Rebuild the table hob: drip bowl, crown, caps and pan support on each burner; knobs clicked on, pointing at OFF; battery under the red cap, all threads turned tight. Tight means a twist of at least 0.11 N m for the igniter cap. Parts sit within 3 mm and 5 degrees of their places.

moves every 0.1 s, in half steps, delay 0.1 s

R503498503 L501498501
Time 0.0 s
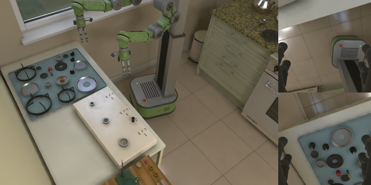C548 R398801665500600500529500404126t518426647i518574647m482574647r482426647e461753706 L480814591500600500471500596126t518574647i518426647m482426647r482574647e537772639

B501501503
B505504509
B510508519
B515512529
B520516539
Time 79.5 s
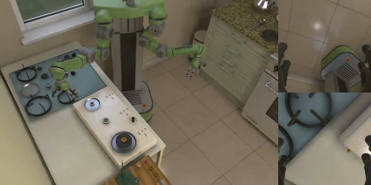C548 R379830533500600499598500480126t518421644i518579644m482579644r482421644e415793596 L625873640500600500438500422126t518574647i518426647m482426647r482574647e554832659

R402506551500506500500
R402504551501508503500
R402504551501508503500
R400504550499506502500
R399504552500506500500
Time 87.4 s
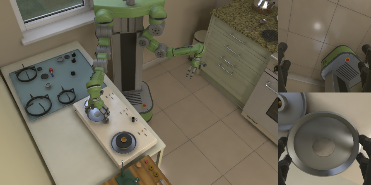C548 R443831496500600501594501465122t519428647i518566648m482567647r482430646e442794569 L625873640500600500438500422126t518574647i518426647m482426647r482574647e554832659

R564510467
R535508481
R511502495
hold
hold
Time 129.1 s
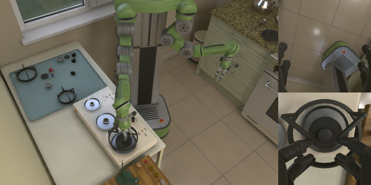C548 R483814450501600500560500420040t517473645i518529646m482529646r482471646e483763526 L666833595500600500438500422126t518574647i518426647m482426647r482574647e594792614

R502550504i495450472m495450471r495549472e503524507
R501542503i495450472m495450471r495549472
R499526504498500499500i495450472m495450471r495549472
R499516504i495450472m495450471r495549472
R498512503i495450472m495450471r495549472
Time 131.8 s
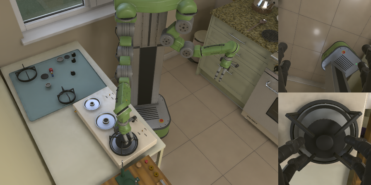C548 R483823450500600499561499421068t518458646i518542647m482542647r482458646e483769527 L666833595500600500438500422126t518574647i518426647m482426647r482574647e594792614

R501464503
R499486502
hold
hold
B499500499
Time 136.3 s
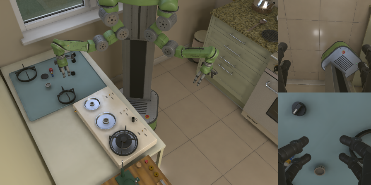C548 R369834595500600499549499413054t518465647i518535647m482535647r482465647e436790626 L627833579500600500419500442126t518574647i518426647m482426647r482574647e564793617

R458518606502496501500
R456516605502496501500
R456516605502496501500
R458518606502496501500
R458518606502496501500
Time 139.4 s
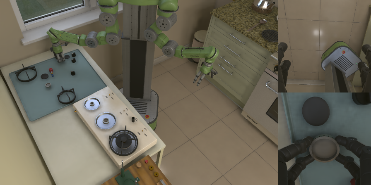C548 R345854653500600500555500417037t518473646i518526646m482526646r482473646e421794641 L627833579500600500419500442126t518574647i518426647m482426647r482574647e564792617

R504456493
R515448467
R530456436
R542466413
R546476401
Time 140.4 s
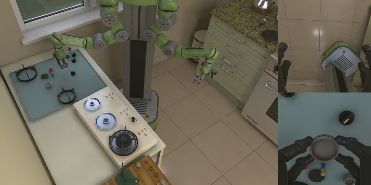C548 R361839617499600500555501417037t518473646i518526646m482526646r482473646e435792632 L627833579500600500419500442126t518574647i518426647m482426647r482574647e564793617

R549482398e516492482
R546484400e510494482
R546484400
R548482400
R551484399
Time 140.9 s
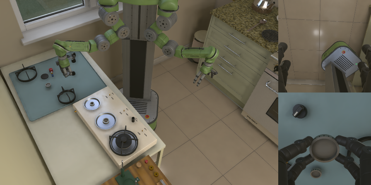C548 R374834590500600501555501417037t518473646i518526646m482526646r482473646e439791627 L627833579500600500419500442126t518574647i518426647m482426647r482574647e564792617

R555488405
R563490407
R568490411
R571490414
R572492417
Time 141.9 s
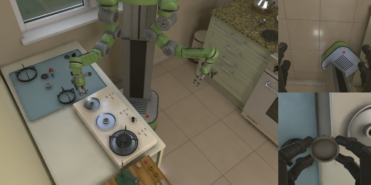C548 R410829541500600501555501417037t518473646i518526646m482526646r482473646e441791609 L627833579500600500419500442126t518574647i518426647m482426647r482574647e564792617

R571496414
R570498416
R570498416
R570498416
R573496415
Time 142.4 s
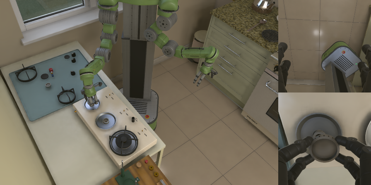C548 R429829518500600501555501417037t518473646i518526646m482526646r482473646e444789592 L627833579500600500419500442126t518574647i518426647m482426647r482574647e564792617

R571498414
R571498414498500499500
R570498418
R561504426
R548508440
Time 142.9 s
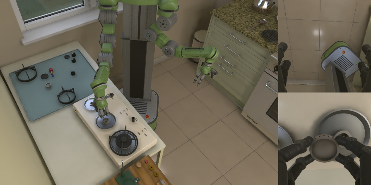C548 R449829496500600501555501417037t518473646i518526646m482526646r482473646e451783572 L627833579500600500419500442126t518574647i518426647m482426647r482574647e564792617

R526506467
hold
R497500503
hold
hold
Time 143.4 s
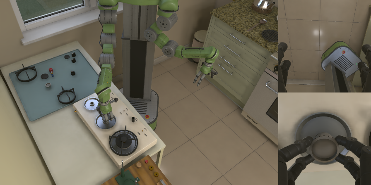C548 R454830489500600500555500417037t518473646i518526646m482526646r482473646e454779566 L627833579500600500419500442126t518574647i518426647m482426647r482574647e564792617

hold
R496500501
R493500502
hold
hold
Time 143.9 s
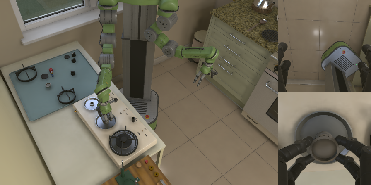C548 R453831489500600500555500417037t518473646i518526646m482526646r482473646e453779566 L627833579500600500419500442126t518574647i518426647m482426647r482574647e564792617

Re499476497
R499498502
R499504502
R499512502
R501518504
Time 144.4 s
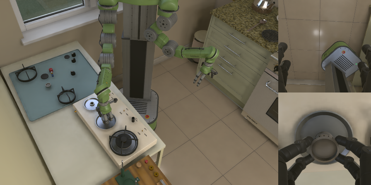C548 R453832489500600500555500417037t518473646i518526646m482526646r482473646e453778566 L627833579500600500419500442126t518574647i518426647m482426647r482574647e564792617

R501516504
R499514504
R497514501
R499512502
hold
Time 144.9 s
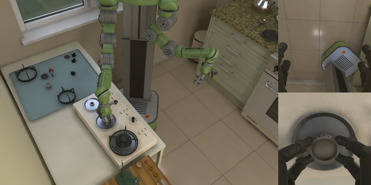C548 R453836489500600500555500417037t518473646i518526646m482526646r482473646e453780566 L627833579500600500419500442126t518574647i518426647m482426647r482574647e564792617

R499500504
Re499484497
hold
hold
hold
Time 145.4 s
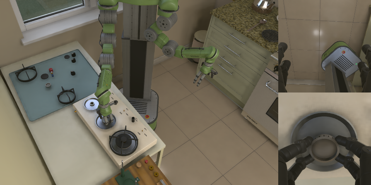C548 R453837489500600500555500417039t518472646i518527646m482527646r482473646e453780566 L627833579500600500419500442126t518574647i518426647m482426647r482574647e564792617

Rt500506498i500492498m500492498r500509498
Rt500501500i500499500m500499500r500501500
Rt500499500i500501500m500501500r500499500
Rt500498500i500501500m500501500r500499500
Rt500498500i500501500m500502500r500498500
Rt500497500i500502500m500502500r500498500
Rt500494500i500507500m500507500r500493500
Rt500495500m500506500r500494500
Rr500496500
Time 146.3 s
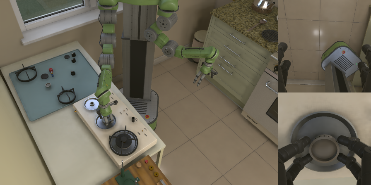C548 R453837489500600500555500417049t518467646i518532647m482532646r482467646e453780566 L627833579500600500419500442126t518574647i518426647m482426647r482574647e564792617

Ri500502500
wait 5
R501498504
hold
hold
hold
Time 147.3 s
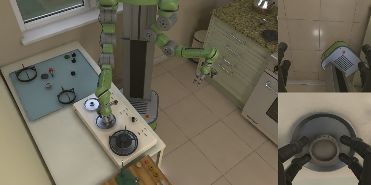C548 R454837489500600500555500417054t518465646i518535647m482535646r482465646e454780567 L627833579500600500419500442126t518574647i518426647m482426647r482574647e564792617

R494470504
R486446510
R459450533
R433472555
R416490567
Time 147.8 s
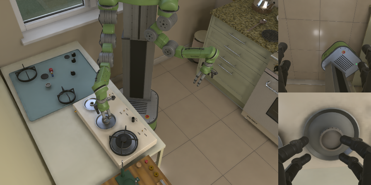C548 R448828494500600500555500417054t518465646i518535647m482535646r482465646e452779569 L627833579500600500419500442126t518574647i518426647m482426647r482574647e564792617

R411498571
R409504571
R411506569
R411508569
R411508569
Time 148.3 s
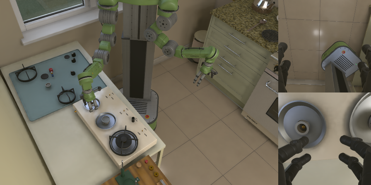C548 R425828511500600499555499417054t518465646i518535647m482535646r482465646e443786583 L627833579500600500419500442126t518574647i518426647m482426647r482574647e564792617

R411508569
R411508569
R411506569
R413506570
R413506570
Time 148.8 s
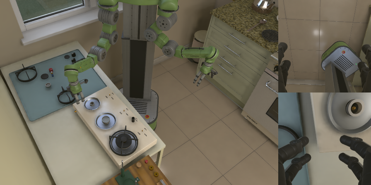C548 R401830529500600499555499417054t518465646i518535647m482535646r482465646e435789595 L627833579500600500419500442126t518574647i518426647m482426647r482574647e564792617

R413506570
R414506568
R414508568
R414506568
R414506568
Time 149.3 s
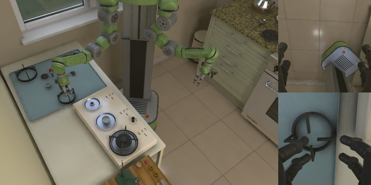C548 R378832548501600500555500417054t518465646i518535647m482535646r482465646e427790603 L627833579500600500419500442126t518574647i518426647m482426647r482574647e564792617

R414504568
R416506569
R414508568
R414510566
R419524566
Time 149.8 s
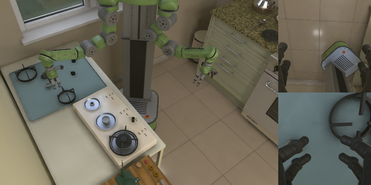C548 R355834565501600500555500417054t518465646i518535647m482535646r482465646e417789608 L627833579500600500419500442126t518574647i518426647m482426647r482574647e564792617

R424536563
R433542555
R445536543
R471520524
hold
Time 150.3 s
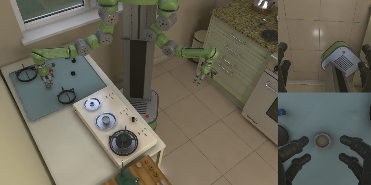C548 R337844579501600500555500417054t518465646i518535647m482535646r482465646e406789612 L627833579500600500419500442126t518574647i518426647m482426647r482574647e564792617

R501498503
hold
R504502501t500503500i500497500m500498500r500503500
R502524501t500505500i500495500m500495500r500505500
R502544501
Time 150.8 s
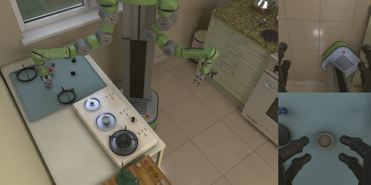C548 R337845579500600500555500417052t518466646i518534647m482534646r482466646e406790612 L627833579500600500419500442126t518574647i518426647m482426647r482574647e564792617

R502546501t500505500i500495500m500495500r500505500
R502536501t500501500i500499500m500499500r500501500
R501520503t500504499i500493499m500494499r500506499
Rt500502500i500498500m500498500r500502500
Rt500503499i500496499m500496499r500504499
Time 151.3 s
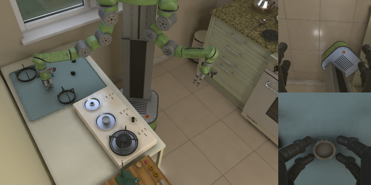C548 R337854579500600500555500417039t518472646i518527646m482528646r482473646e406793613 L627833579500600500419500442126t518574647i518426647m482426647r482574647e564792617

Rt500507499i500491498m500491498r500510498
Rt500500501i500500501m500500501r500500501
R502498501t500498501i500503501r500497501
hold
R504498499
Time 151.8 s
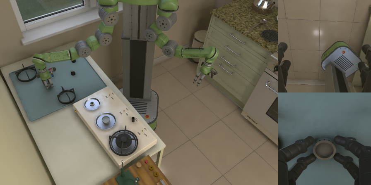C548 R337854579500600500555500417035t518474647i518525646m482526647r482475646e406793613 L627833579500600500419500442126t518574647i518426647m482426647r482574647e564792617

Rm500501500
hold
hold
Rt500506500i500494500m500494500r500505500
Rt500511500i500489500m500488500r500511500
Rt500503499i500496499m500495499r500504499
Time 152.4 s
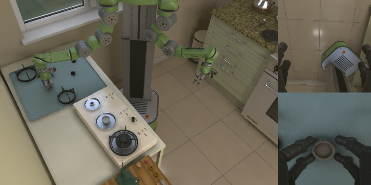C548 R337854579500600500555500417032t518476647i518524647m482524647r482475646e407794613 L627833579500600500419500442126t518574647i518426647m482426647r482574647e564792617

Rt500507498i500490497m500489497r500511497
Rt500509496i500486495m500485494r500514495
Rt500511496i500485495m500484494r500515495
Rt500509497m500486495
Rt500507498i500490497m500490497r500511497
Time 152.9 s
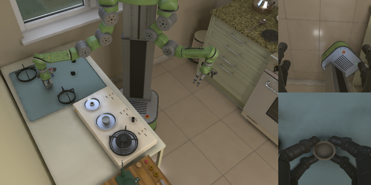C548 R337854579500600500555500417018t519482645i518517645m482517646r482481646e407794613 L627833579500600500419500442126t518574647i518426647m482426647r482574647e564792617

Rt500505499i500493498m500492498r500509498
Rr500509497
Rm500492497
R501486503i500492497
R502468501
R515448494
R535438482
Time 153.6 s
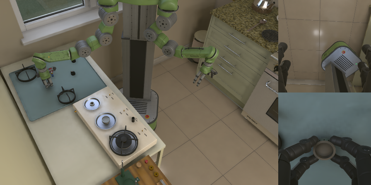C548 R337851579500600500555500417019t519482646i518517645m482518646r482481646e407793613 L627833579500600500419500442126t518574647i518426647m482426647r482574647e564792617

R554434470
R571436458t499507497i500490496m500489496r500512496
R582446452t499508497i500488495m500488495r500513495
R587460447i500487495m500487495r500514495
R592474447
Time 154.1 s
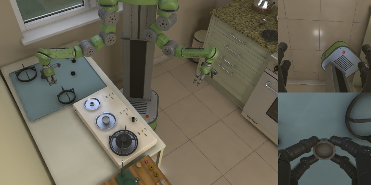C548 R352835570499600500555500417018t519482646i518517645m482517646r482481646e415790611 L627833579500600500419501442126t518574647i518426647m482426647r482574647e564792617

R594484445
R594492445
R594494445
R595494443e541492491 Le500502500
R595492443t500506498i500490497m500490497r500512496
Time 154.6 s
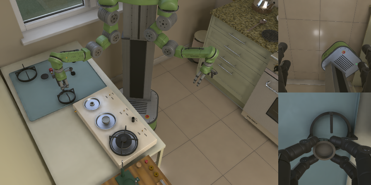C548 R376831555499600500555501417018t519482646i518517645m482517645r482482646e428792608 L627833579500600500419500442126t518574647i518426647m482426647r482574647e564792617

R594492445t500505498i500492497m500492498r500510497
R592494447t500506498i500490497m501490497r501512496
R593492445500500500500t499505498i501491497m501491497r501510497
R593494445i501492497m501492497r501509497
R593494445i501491497m501491497r501510497
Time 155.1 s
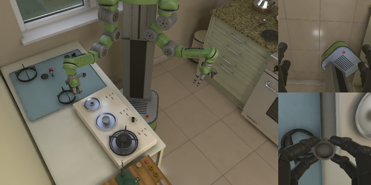C548 R401830540499600501555501416019t519482646i518517645m482518646r482481646e437791604 L627833579500600500419500442126t518574647i518426647m482426647r482574647e564792617

R592494447t500507498i501489496m501490497r501512496
R584498450t500508497i501488495m501488496r501513495
R573508457i501487495m501487495r501514495
R552510471i501487495m501487495r501514495
R523504489i501487495m501487495r501514495
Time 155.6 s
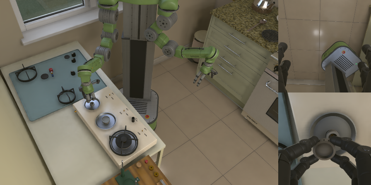C548 R425830526499600501555502417018t519483645i518517645m482517646r482482646e444791596 L627833579500600500419500442126t518574647i518426647m482426647r482574647e564792617

Rt499506498i501490496m501490497r501511496
Rt499504499i501492497m501493498r501509497
Ri501492497m501493498r501509497
Ri501492497m501492497r501509497
Rt500505498i501492497m501492497r501509497
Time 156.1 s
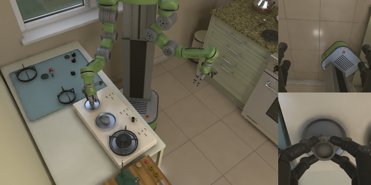C548 R427830524499600501555501417019t518482646i518517645m482518646r482482646e444792595 L627833579500600500419500442126t518574647i518426647m482426647r482574647e564792617

R497500501
hold
hold
hold
R499510502503500499500
R497522501
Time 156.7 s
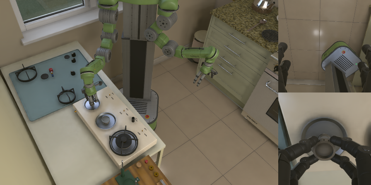C548 R427831524499600501555501417019t519482646i518517645m482518646r482481646e444792595 L627833579500600500419500442126t518574647i518426647m482426647r482574647e564792617

R497522501e500506500
R499516502e501502503
R501516504e502506501
R501516504e501508503
R499508502
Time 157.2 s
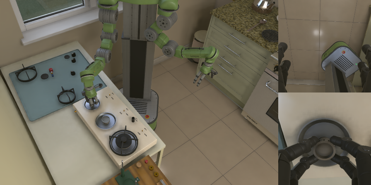C548 R427836524500600502555502417019t519482646i518517645m482518646r482482646e444794595 L627833579500600500419500442126t518574647i518426647m482426647r482574647e564792617

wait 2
Rt499503499i501494498m501494499r501507498
Rt500501499i500498499m500498499r500502499
Rt500499500i500501500m500501500r500499500
Rt500499500i500501500m500501500r500499500
Rt500498500i500502500m500502500r500498500
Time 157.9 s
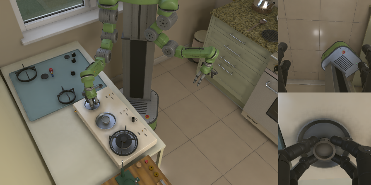C548 R427837524500600502555502417022t519480646i518519645m482519646r482480646e444794596 L627833579500600500419500442126t518574647i518426647m482426647r482574647e564792617

Rt500498500i500502500m500502500r500498500
Rt500494500i500506500m500506500r500494500
Rt500494500i500507500m500507500r500493500
Rt500496501i500506501r500496501
Rt500498501i500503501
R499496502
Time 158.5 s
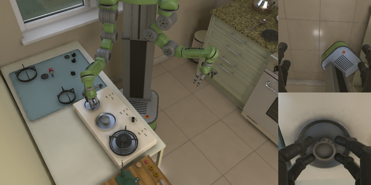C548 R427837524500600502555502417036t519474646i518526646m482527646r482473647e444794596 L627833579500600500419500442126t518574647i518426647m482426647r482574647e564792617

R499486502
R499472502
R499462502
R499460502
R499474502
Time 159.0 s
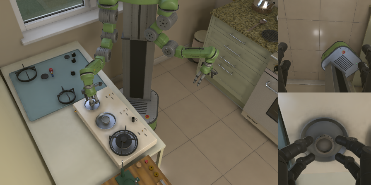C548 R427831524500600502555501417037t519473647i518527646m482527646r482473647e444791595 L627833579500600500419500442126t518574647i518426647m482426647r482574647e564792617

Re500484500 Le500502500
hold
hold
Ri500501500m500500501r500499500
Rt500493502i500507502m500506502r500493501
Rt500478504i500522504m500521504r500478503
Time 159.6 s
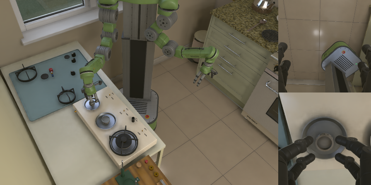C548 R427829524500600502555502417037t519473647i518527646m482527646r482473647e444788595 L627833579500600500419500442126t518574647i518426647m482426647r482574647e564793617

Rt500467502i500537502m500536502r500463502
Rt500464498i500538498m500539498r500461498
Ri500527496m500527496r500473496
Rt500485497
hold
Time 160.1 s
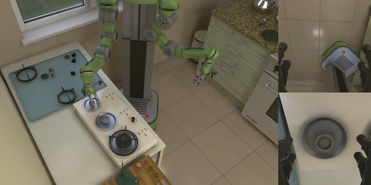C548 R427829524500600502555502417121t519432648i518569648m482569648r482431648e444788595 L627833579500600500419500442126t518574647i518426647m482426647r482574647e564793617

hold
Rt499500500
R496498507500498500500t499505500i500497500m500498500r500503500
R475494532500492500500t500510500i500492500m500492500r500508500
R450492559500484500500t500512500i500489500m500488500r500512500
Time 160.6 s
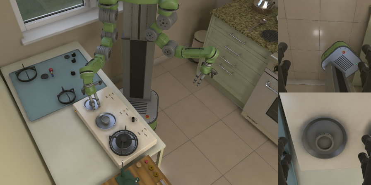C548 R427829524500600502556502417126t518427647i518573647m482573647r482427647e444788595 L627833579500600500419500442126t518574647i518426647m482426647r482574647e564793617

R435494579500478500500t500510500i500489500m500489500r500511500
R429496586500476500500t500507500i500489500m500489500r500511500
R426502587500474500500t500505500i500489500m500489500r500511500
R427506585502472501500t500505500i500489500m500489500r500511500
R427510585502470501500t500506500i500489500m500489500r500511500
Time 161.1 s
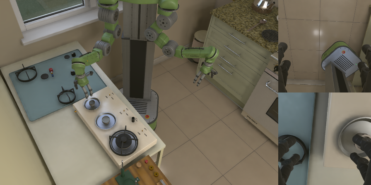C548 R411828543500600501570501429098t518442647i518556647m482555647r482445647e442788610 L627833579500600500419500442126t518574647i518426647m482426647r482574647e564793617

R427510585502470501500t500507499i500489496m500489495r500511495
R428512588502470501500t500508499i500489492m500489491r500511491
R428514588500468500500t500508499i500488486m500488485r500512485e497508533
R430514590500468500500t500509496i500489487m500489488r500511488e497514528
R433512592502468501500t500509492i500496493m500496493r500504493e497510527
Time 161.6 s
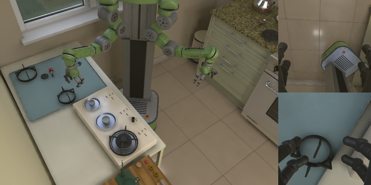C548 R391831566500600501587500451068t518453646i518537639m482536638r482464638e441788621 L627833579500600500419500442126t518574647i518426647m482426647r482574647e564793617

R439512593501468503500t500509489i500497497m500496498r500504498e500506525
R444512597499468502500t500511488i500498499m500498499e500506525
R453514602500468500500t500507498i500497498m500497499r500505499e502506524
R459512604502468501500t500497503i500500499m500499500r500501500e503504522
R464514606502468501500t500499499i500499500e506506521
